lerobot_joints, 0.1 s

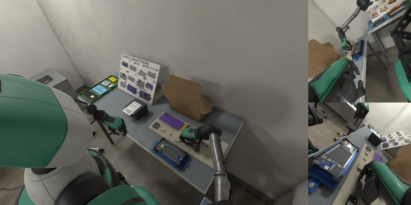R joints 56 31 -61 76 92 -69 -66, 498 -65 8, -2 4 -100, -8 100 4, 0, tips 18 36 106, 19 55 108, 6 44 66, -9 40 59, -21 40 54. L joints 28 110 -63 141 128 -15 -70, 272 233 72, 6 -12 -99, -48 87 -13, 8, tips 17 -31 106, 18 -63 107, 6 -44 74, -10 -40 66, -21 -39 60. Torso joints 270. Base. Camera 124 -321 760, 45 58 -67, 70 -70 -14
{"right_j1.pos": 55.6, "right_j2.pos": 31.3, "right_j3.pos": -60.6, "right_j4.pos": 76.1, "right_j5.pos": 91.9, "right_j6.pos": -68.7, "right_j7.pos": -65.5, "right_grip.pos": 0, "right_thumb_x.pos": 17.7, "right_thumb_y.pos": 35.5, "right_thumb_z.pos": 106.1, "right_index_x.pos": 19.3, "right_index_y.pos": 55.4, "right_index_z.pos": 108.0, "right_middle_x.pos": 6.1, "right_middle_y.pos": 44.0, "right_middle_z.pos": 66.4, "right_ring_x.pos": -9.5, "right_ring_y.pos": 40.0, "right_ring_z.pos": 59.1, "right_little_x.pos": -21.2, "right_little_y.pos": 40.2, "right_little_z.pos": 53.6, "left_j1.pos": 28.4, "left_j2.pos": 110.0, "left_j3.pos": -63.4, "left_j4.pos": 140.6, "left_j5.pos": 128.2, "left_j6.pos": -15.0, "left_j7.pos": -70.3, "left_grip.pos": 8, "left_thumb_x.pos": 17.2, "left_thumb_y.pos": -30.7, "left_thumb_z.pos": 106.0, "left_index_x.pos": 17.9, "left_index_y.pos": -63.4, "left_index_z.pos": 107.4, "left_middle_x.pos": 6.4, "left_middle_y.pos": -44.0, "left_middle_z.pos": 74.2, "left_ring_x.pos": -9.8, "left_ring_y.pos": -39.9, "left_ring_z.pos": 66.4, "left_little_x.pos": -21.3, "left_little_y.pos": -38.8, "left_little_z.pos": 59.6, "t1.pos": 269.7, "forward.pos": 0.0, "left.pos": 0.0, "turn_left.pos": 0.0}

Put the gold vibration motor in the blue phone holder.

{"right_j1.pos": 57.2, "right_j2.pos": 32.6, "right_j3.pos": -61.6, "right_j4.pos": 78.2, "right_j5.pos": 93.0, "right_j6.pos": -68.9, "right_j7.pos": -63.8, "right_grip.pos": 0, "right_thumb_x.pos": 18.2, "right_thumb_y.pos": 40.1, "right_thumb_z.pos": 103.9, "right_index_x.pos": 19.7, "right_index_y.pos": 52.4, "right_index_z.pos": 106.5, "right_middle_x.pos": 6.0, "right_middle_y.pos": 45.0, "right_middle_z.pos": 64.1, "right_ring_x.pos": -10.5, "right_ring_y.pos": 41.0, "right_ring_z.pos": 57.8, "right_little_x.pos": -21.3, "right_little_y.pos": 41.4, "right_little_z.pos": 52.2, "left_j1.pos": 28.4, "left_j2.pos": 110.0, "left_j3.pos": -63.4, "left_j4.pos": 140.7, "left_j5.pos": 128.2, "left_j6.pos": -15.0, "left_j7.pos": -70.3, "left_grip.pos": 9, "left_thumb_x.pos": 17.2, "left_thumb_y.pos": -30.3, "left_thumb_z.pos": 106.5, "left_index_x.pos": 17.4, "left_index_y.pos": -63.5, "left_index_z.pos": 107.5, "left_middle_x.pos": 6.4, "left_middle_y.pos": -44.0, "left_middle_z.pos": 74.3, "left_ring_x.pos": -9.9, "left_ring_y.pos": -39.9, "left_ring_z.pos": 66.5, "left_little_x.pos": -20.7, "left_little_y.pos": -38.7, "left_little_z.pos": 59.1, "t1.pos": 269.9, "forward.pos": 0.0, "left.pos": 0.0, "turn_left.pos": 0.0}
